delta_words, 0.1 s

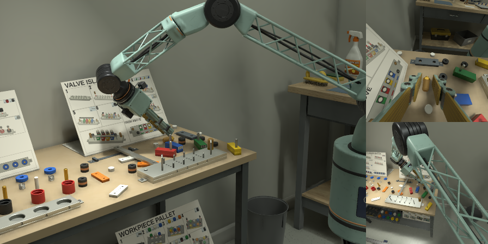R -83 563 1806, 57 71 42, 59 0 -81, 33. Base. Camera 621, -1 28 96, 100 2 0

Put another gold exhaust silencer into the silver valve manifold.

R down 20 B500500500
